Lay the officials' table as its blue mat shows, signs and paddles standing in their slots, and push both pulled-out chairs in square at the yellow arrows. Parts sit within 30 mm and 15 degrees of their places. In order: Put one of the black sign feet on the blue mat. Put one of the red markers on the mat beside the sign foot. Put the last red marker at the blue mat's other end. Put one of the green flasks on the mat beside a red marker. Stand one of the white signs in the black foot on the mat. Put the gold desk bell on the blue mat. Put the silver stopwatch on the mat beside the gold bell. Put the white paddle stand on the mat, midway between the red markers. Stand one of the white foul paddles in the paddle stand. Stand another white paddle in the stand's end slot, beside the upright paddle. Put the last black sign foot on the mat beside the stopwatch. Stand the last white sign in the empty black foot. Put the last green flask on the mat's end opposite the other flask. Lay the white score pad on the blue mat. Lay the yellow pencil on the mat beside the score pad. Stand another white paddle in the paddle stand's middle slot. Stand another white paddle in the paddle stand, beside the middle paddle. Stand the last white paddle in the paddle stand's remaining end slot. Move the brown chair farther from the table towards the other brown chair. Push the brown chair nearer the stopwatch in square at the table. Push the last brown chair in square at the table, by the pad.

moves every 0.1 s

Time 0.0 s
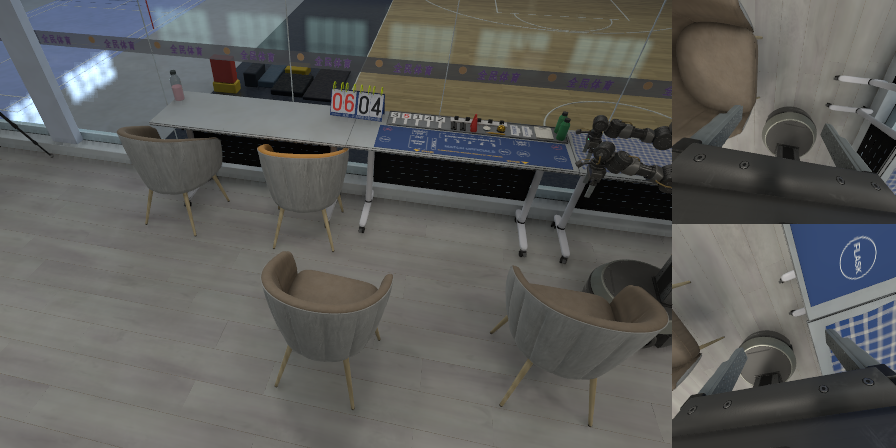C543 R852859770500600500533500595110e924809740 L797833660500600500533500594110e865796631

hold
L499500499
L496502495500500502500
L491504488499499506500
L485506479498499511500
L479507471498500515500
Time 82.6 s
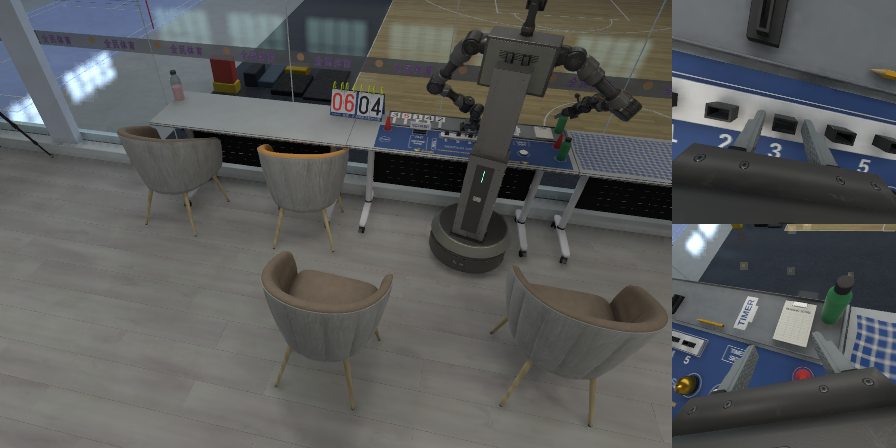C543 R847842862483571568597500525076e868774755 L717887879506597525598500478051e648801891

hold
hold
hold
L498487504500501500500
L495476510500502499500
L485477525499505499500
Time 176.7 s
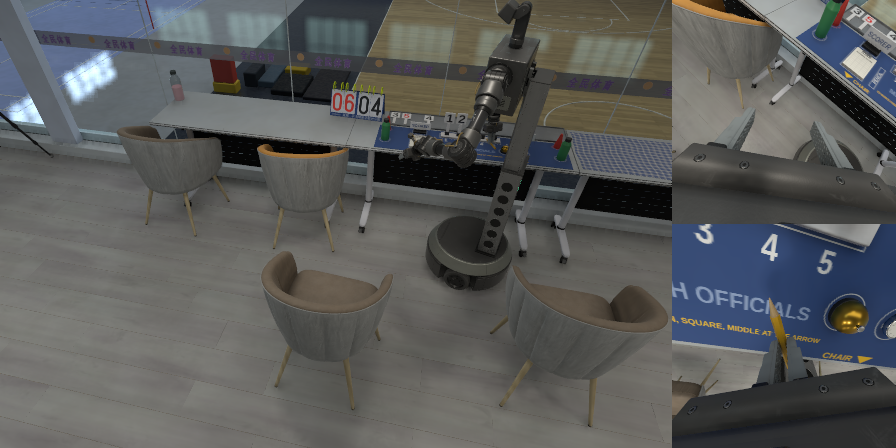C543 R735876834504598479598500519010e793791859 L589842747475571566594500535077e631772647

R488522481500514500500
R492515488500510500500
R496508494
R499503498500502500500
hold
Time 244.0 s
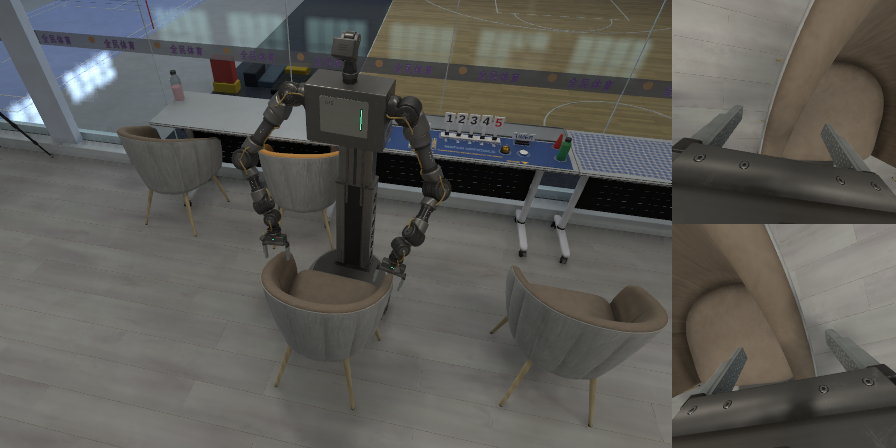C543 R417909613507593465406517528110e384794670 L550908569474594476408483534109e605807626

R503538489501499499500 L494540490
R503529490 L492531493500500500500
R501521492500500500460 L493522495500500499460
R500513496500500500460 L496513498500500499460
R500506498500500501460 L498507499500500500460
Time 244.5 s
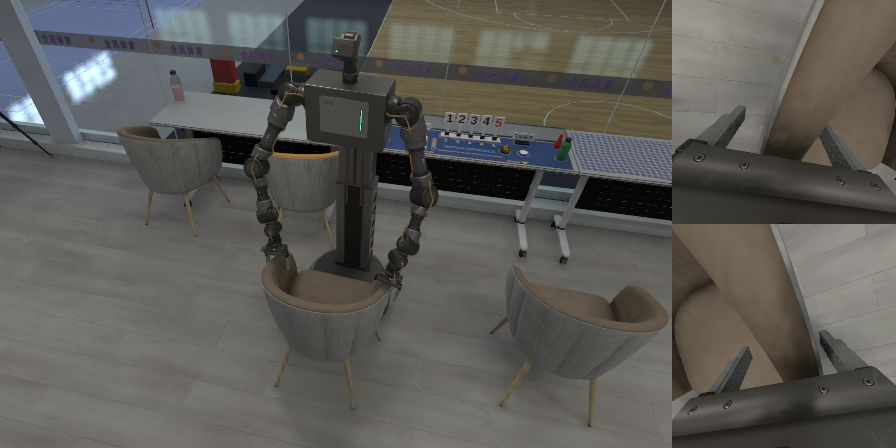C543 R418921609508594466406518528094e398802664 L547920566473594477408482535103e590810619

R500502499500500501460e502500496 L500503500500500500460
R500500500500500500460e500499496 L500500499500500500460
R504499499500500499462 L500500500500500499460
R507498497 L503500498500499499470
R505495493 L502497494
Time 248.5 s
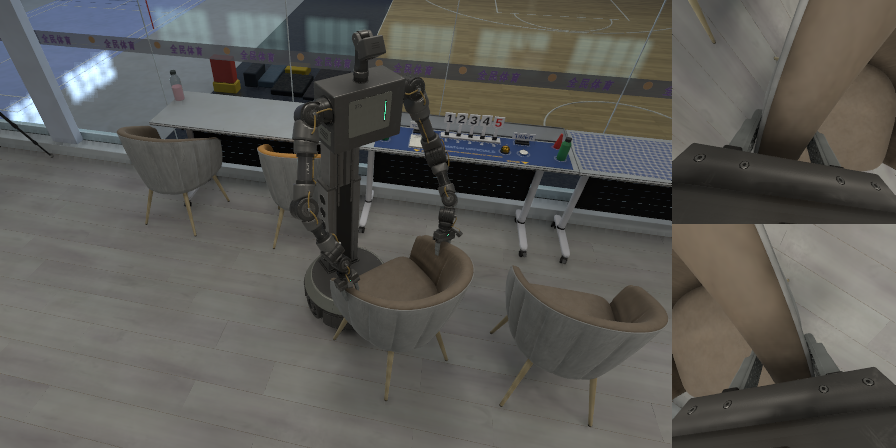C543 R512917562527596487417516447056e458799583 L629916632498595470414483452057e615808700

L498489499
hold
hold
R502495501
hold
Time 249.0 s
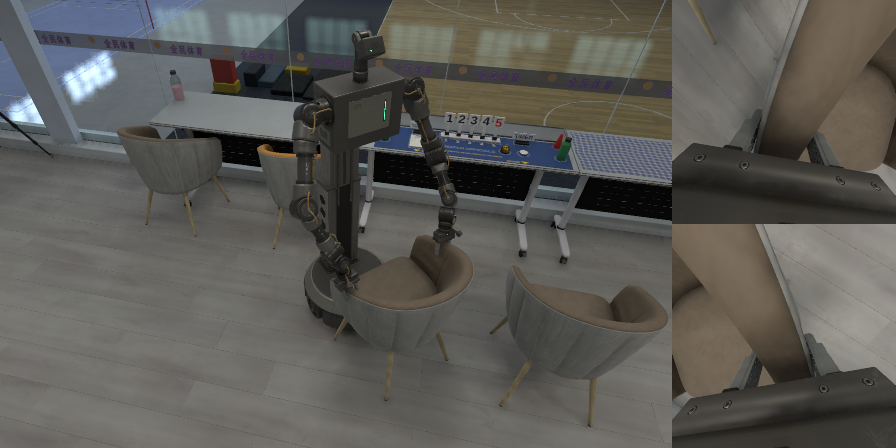C543 R511917562527595487417517447056e458799583 L629916632498595470413484453057e615808700

hold
hold
R496502505499500499500 L496490507499500499500
R494505509498500499500 L494494511498500499500
R492508513498500499500 L492498515498500499500
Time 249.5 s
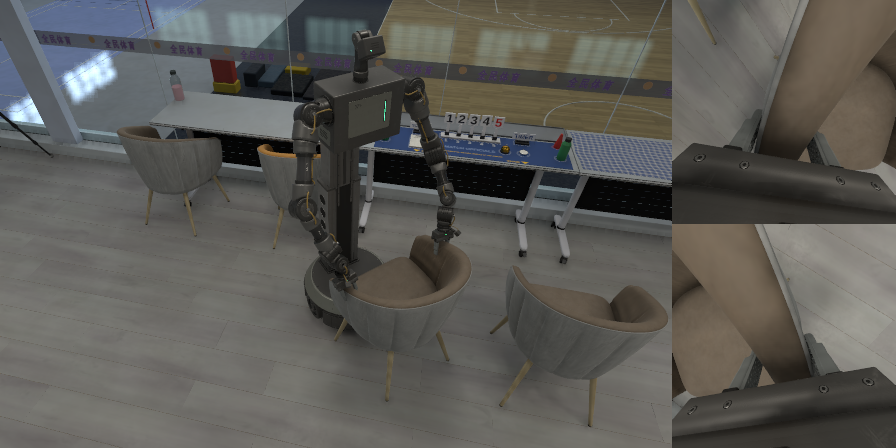C543 R509919564529595487417518447056e456800585 L627916634499595469413484454057e615809702

R493507512497500499500 L493500515497499499500
R493507511497500499500 L492500514497499499500
R494506510497501499540 L493510511497499499540
R496502504498501500540 L496505506498499499540
R496498501499501500540 L496497504500499500540
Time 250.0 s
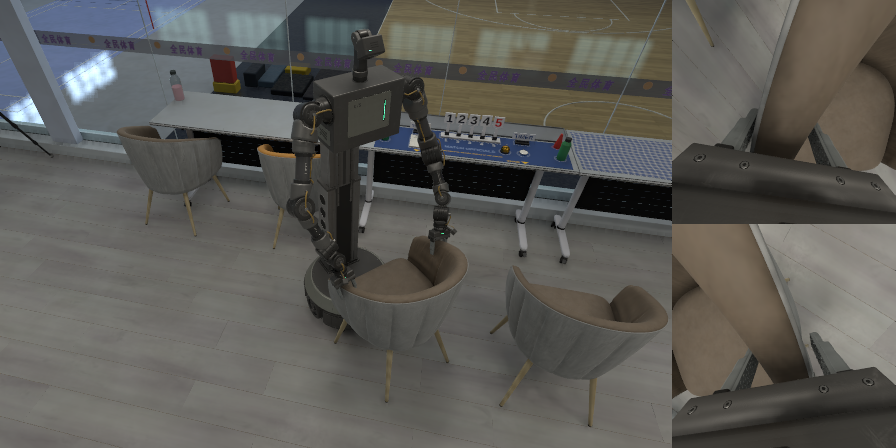C543 R507921568530594483417517446077e454802589 L625919638501594465413483454075e612810705

R496495502500500500530 L497493508502499500532
R496489504 L498490508
R492475504 L499476512
R489461506e460477480 L499460515
R488449505499501500500e456471477 L499447513500498499500
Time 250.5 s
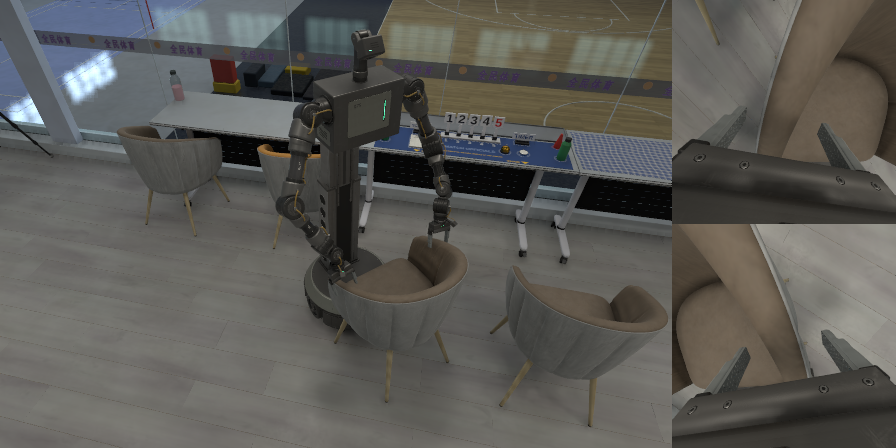C543 R504913570530594483417516446100e444797584 L625910642501594466413484453100e615808717

R493443503498502500500e461470479 L497442507499496498500
R501441498497504500500e470473483 L496441496499494497500
R510440492495505500500e479476484 L496441487499493496500
R515441490494506500500e488480485 L496441480499492496500
R516441487494506500500 L496442480499490495500
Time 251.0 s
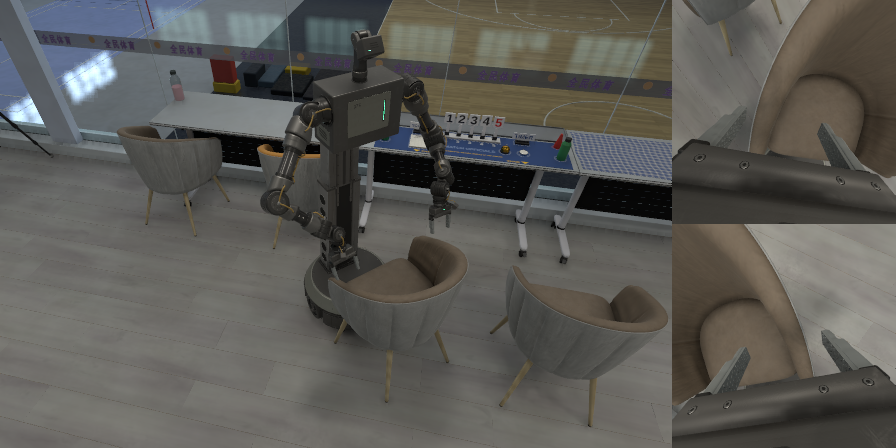C543 R506882568528592474413512452100e430785576 L623879638511593465418488444100e618804729

R517441487493507500500 L495441478498488494500
R518442486491509500500 L492443478498486493500e486511482
R518444485489511501500 L491448478498484492500e485512476
R519447484488513501500 L490454479498483491500e491509473
R517457485488512501500 L491464482499484491500e502504474
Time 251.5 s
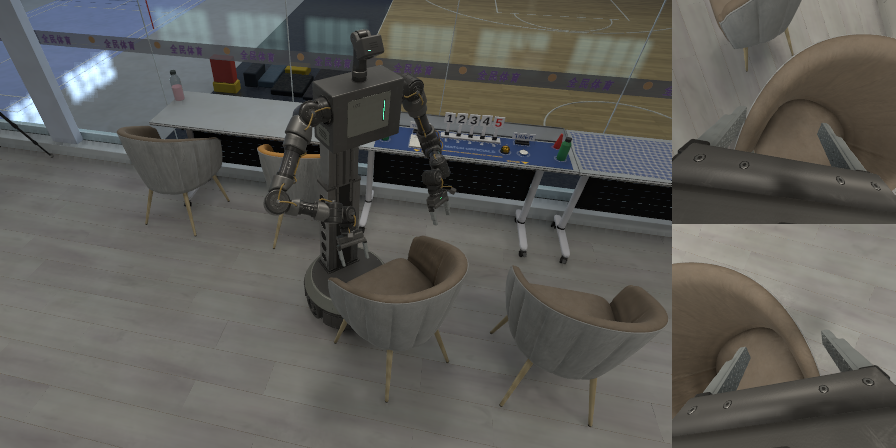C543 R513857562522587457407506463100e433782571 L619855629529589466431495427100e613808722

R514469488490510500500 L493474486499487493500e509500475
R512475490491509500500 L494479489499489494500
R510476491491508500500 L494479490498490495500
R507479492492509501500e518544552 L493479491498490495500
R504483493493508501500e512527535 L495483493499492496500
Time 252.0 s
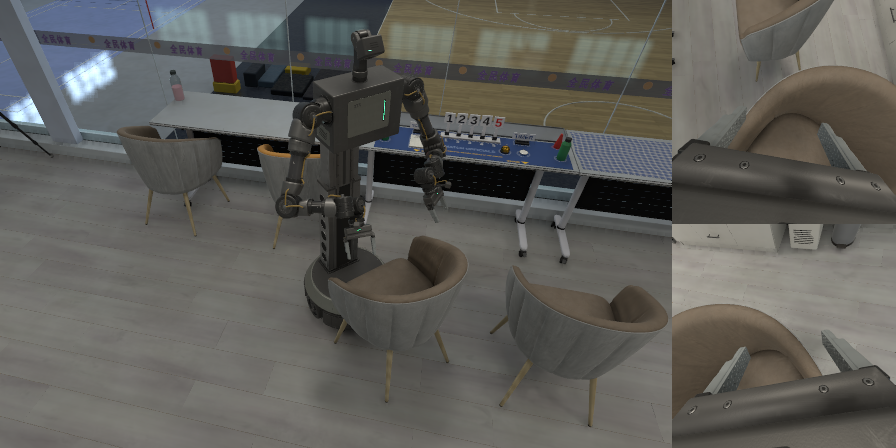C543 R519843557515580441403502477100e443800588 L616844624544585471447499415100e616808710

R502490497e506512516 L497490495500495497500
R501495498497502500500e503502503 L499496497
Re500499499
R500499500
hold
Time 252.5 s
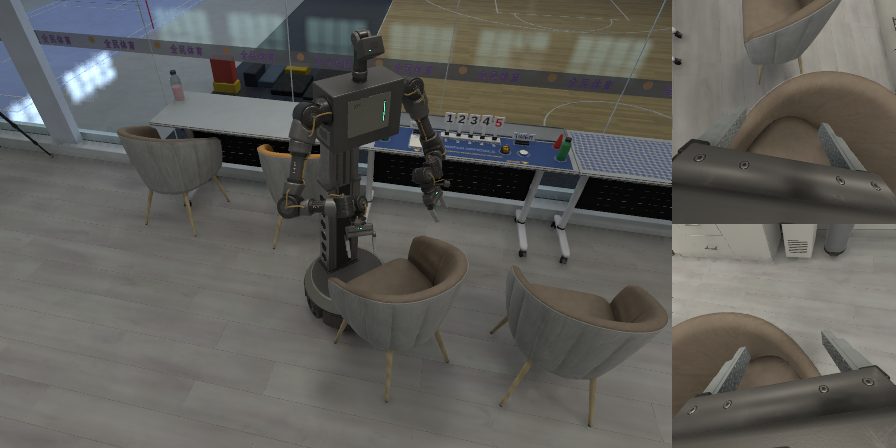C543 R520841556512577437402500481100e445803592 L616841622548584473451500413100e616808706

hold
hold
B499500505
B497500514
B495500525
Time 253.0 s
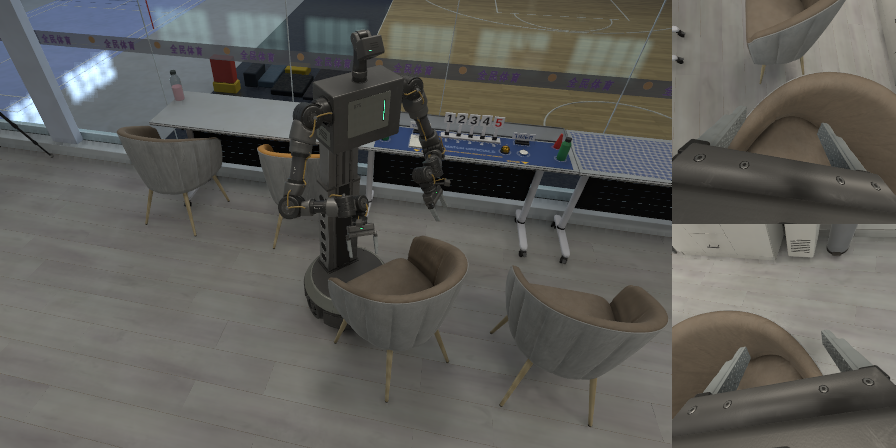C543 R523841556514577438402500479100e446803591 L617841625548584474453500412100e615808708

R501499501 B494500536
L500500502 B492500546
R502500501 L501500502 B490499554
B488499562
B487499569
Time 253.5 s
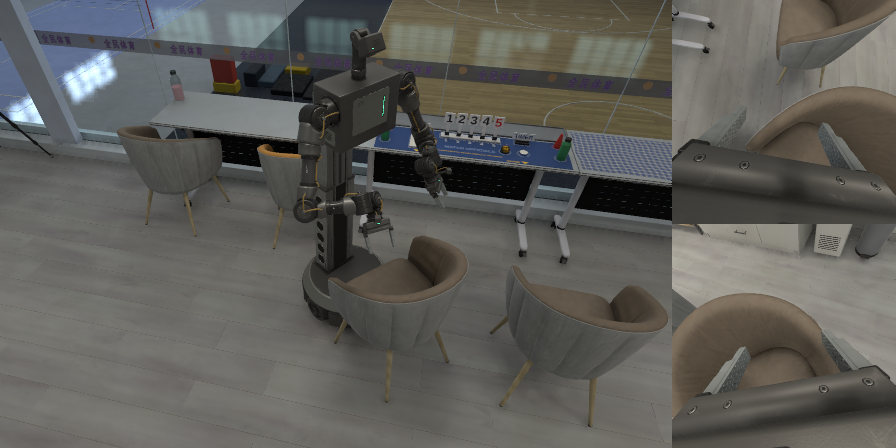C543 R545841565525577441408500461100e461803585 L624841651552584484470500405100e607808730

B486499574
R500499501 B485499578
B485499581
B484499584
B485499583
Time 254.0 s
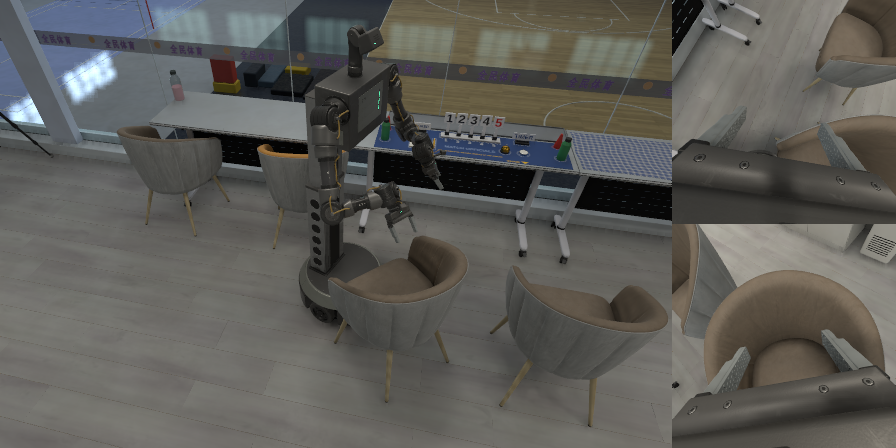C543 R573841587541577451423500436100e487803582 L625841691555584499499500400100e587808762

B485499582
B485499578
B486499574
B487499568
B488499561
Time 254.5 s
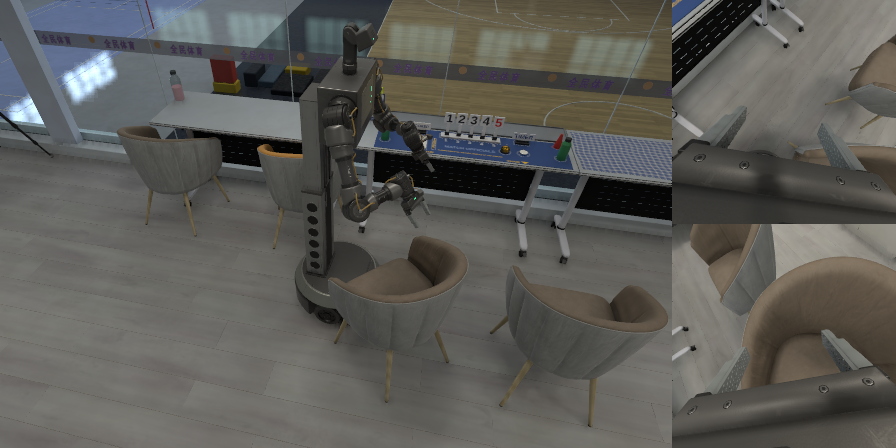C543 R592841611552577463441500419100e513803586 L616841725553584513523500403100e558808786

B490499553
B492499544
R500500499 B494499534
B495500523
R499500498 L500500499 B498500512
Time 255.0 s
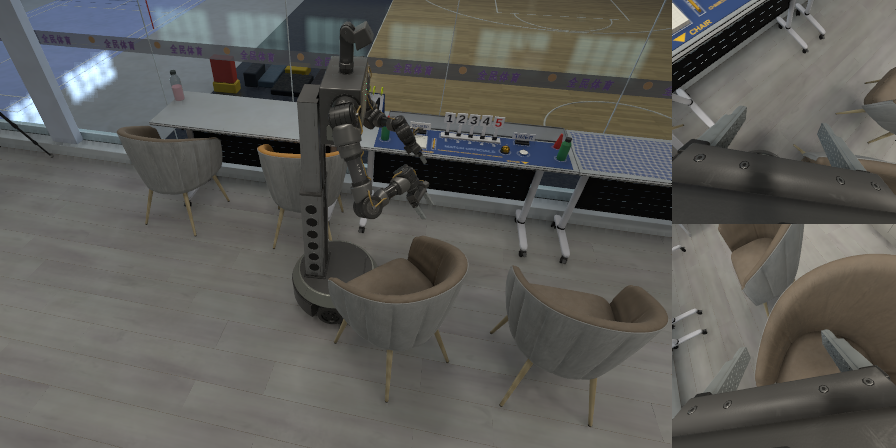C543 R600841627557577471454500411100e525803591 L607841744551584521538500407100e541808796

L500500498 B498500505
B497500504
B493500509
B489499516
L499499501 B484499521
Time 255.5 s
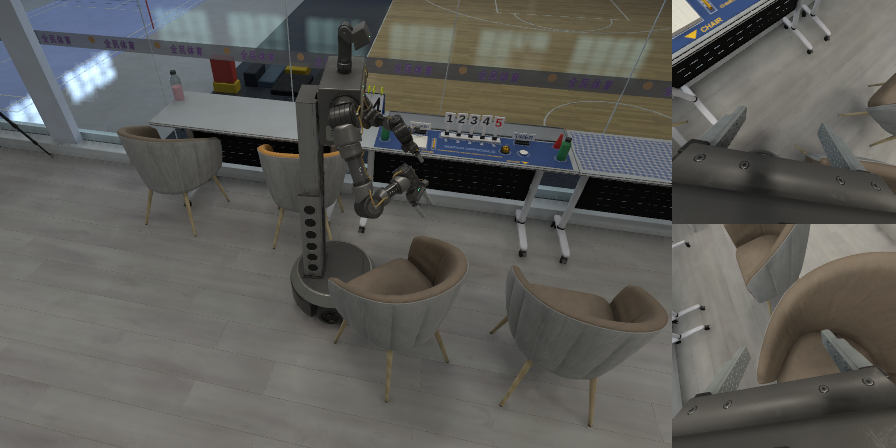C543 R600841632558577473458500409100e526803592 L602841748550584523542500409100e535808797

B480499526
L499499501 B476499530
R500500500 B473499536
B470499540
B466498546
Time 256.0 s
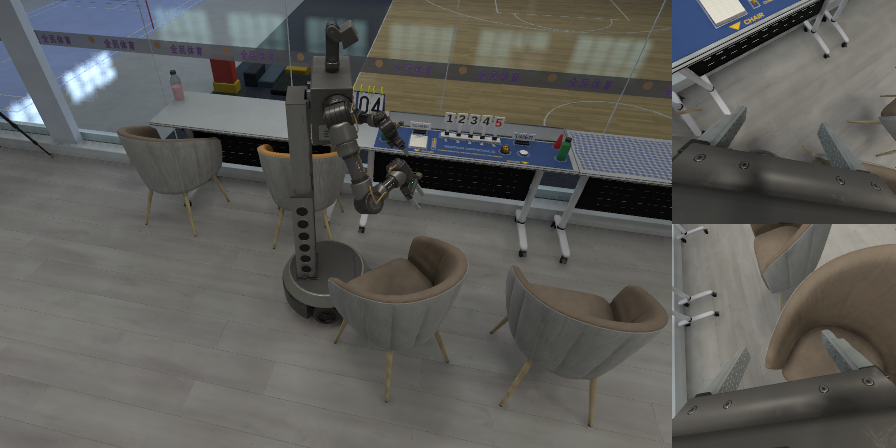C543 R594841647561577481470500405100e526803598 L581841763546584529553500415100e510808803

B462498551
R498499501 B459498554
L498499500 B456497558
B453497564
B451497566
